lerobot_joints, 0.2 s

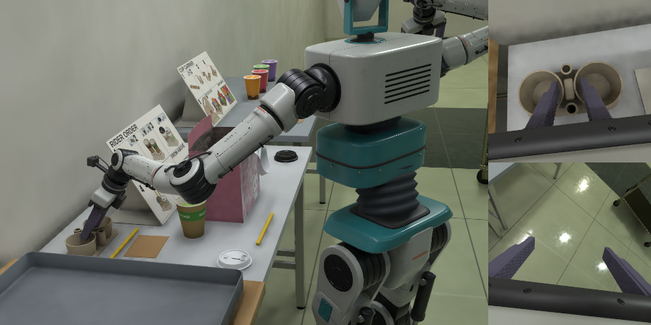R joints 60 119 -36 129 -97 85 37, 323 -561 408, 41 -48 -78, -41 -86 31, 128. L joints 19 55 -18 76 -146 62 45, 533 608 47, 41 36 -84, 65 -76 -1, 41. Torso joints 395. Base. Camera -882 1076 775, 76 -55 -36, -60 -80 -5
{"right_j1.pos": 59.8, "right_j2.pos": 119.3, "right_j3.pos": -36.2, "right_j4.pos": 128.9, "right_j5.pos": -97.4, "right_j6.pos": 85.5, "right_j7.pos": 37.1, "right_grip.pos": 100, "left_j1.pos": 19.3, "left_j2.pos": 54.7, "left_j3.pos": -17.8, "left_j4.pos": 75.7, "left_j5.pos": -146.2, "left_j6.pos": 62.1, "left_j7.pos": 44.7, "left_grip.pos": 32, "t1.pos": 394.9, "forward.pos": 0.0, "left.pos": 0.0, "turn_left.pos": 0.0}

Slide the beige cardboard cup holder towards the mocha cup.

{"right_j1.pos": 59.8, "right_j2.pos": 119.3, "right_j3.pos": -36.2, "right_j4.pos": 128.9, "right_j5.pos": -97.4, "right_j6.pos": 85.5, "right_j7.pos": 37.1, "right_grip.pos": 100, "left_j1.pos": 19.3, "left_j2.pos": 54.7, "left_j3.pos": -17.8, "left_j4.pos": 75.7, "left_j5.pos": -146.2, "left_j6.pos": 62.1, "left_j7.pos": 44.7, "left_grip.pos": 21, "t1.pos": 394.9, "forward.pos": -0.1, "left.pos": 0.0, "turn_left.pos": 0.0}
